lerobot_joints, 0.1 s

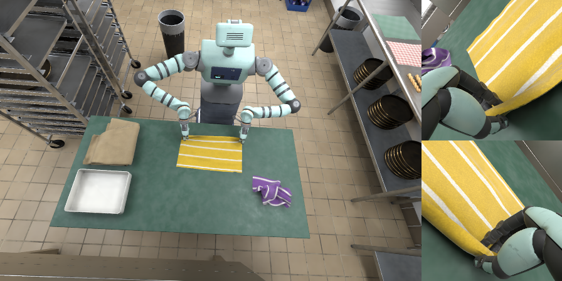R joints 75 79 -82 129 58 -72 104, 474 -231 22, -2 0 -100, 100 4 -2, 10, tips 14 28 105, 19 50 106, 3 51 105. L joints 68 56 -68 126 66 -101 117, 474 129 23, -2 0 -100, -100 0 2, 10, tips 12 -29 104, 18 -50 107, 3 -51 105. Torso joints 185. Base. Camera 1029 -127 1147, -43 5 -90, -3 100 7
{"right_j1.pos": 75.0, "right_j2.pos": 78.6, "right_j3.pos": -82.2, "right_j4.pos": 129.1, "right_j5.pos": 58.4, "right_j6.pos": -71.7, "right_j7.pos": 103.9, "right_grip.pos": 12, "right_thumb_x.pos": 13.8, "right_thumb_y.pos": 28.2, "right_thumb_z.pos": 104.6, "right_index_x.pos": 19.3, "right_index_y.pos": 49.8, "right_index_z.pos": 106.4, "right_middle_x.pos": 3.4, "right_middle_y.pos": 51.4, "right_middle_z.pos": 105.4, "left_j1.pos": 68.1, "left_j2.pos": 56.1, "left_j3.pos": -68.1, "left_j4.pos": 126.0, "left_j5.pos": 66.4, "left_j6.pos": -101.0, "left_j7.pos": 117.3, "left_grip.pos": 12, "left_thumb_x.pos": 12.2, "left_thumb_y.pos": -28.5, "left_thumb_z.pos": 104.3, "left_index_x.pos": 17.9, "left_index_y.pos": -50.4, "left_index_z.pos": 107.2, "left_middle_x.pos": 3.4, "left_middle_y.pos": -50.9, "left_middle_z.pos": 104.7, "t1.pos": 184.5, "forward.pos": 0.0, "left.pos": 0.0, "turn_left.pos": 0.0}

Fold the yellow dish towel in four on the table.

{"right_j1.pos": 76.0, "right_j2.pos": 78.5, "right_j3.pos": -82.5, "right_j4.pos": 128.6, "right_j5.pos": 61.9, "right_j6.pos": -72.1, "right_j7.pos": 102.3, "right_grip.pos": 52, "right_thumb_x.pos": 12.3, "right_thumb_y.pos": 11.4, "right_thumb_z.pos": 104.0, "right_index_x.pos": 17.4, "right_index_y.pos": 66.5, "right_index_z.pos": 105.4, "right_middle_x.pos": 3.5, "right_middle_y.pos": 65.0, "right_middle_z.pos": 104.9, "left_j1.pos": 68.6, "left_j2.pos": 56.2, "left_j3.pos": -67.9, "left_j4.pos": 125.4, "left_j5.pos": 69.2, "left_j6.pos": -100.7, "left_j7.pos": 116.5, "left_grip.pos": 50, "left_thumb_x.pos": 12.6, "left_thumb_y.pos": -12.0, "left_thumb_z.pos": 104.2, "left_index_x.pos": 17.9, "left_index_y.pos": -67.0, "left_index_z.pos": 104.9, "left_middle_x.pos": 3.5, "left_middle_y.pos": -64.4, "left_middle_z.pos": 105.2, "t1.pos": 184.5, "forward.pos": 0.0, "left.pos": -0.1, "turn_left.pos": 0.0}
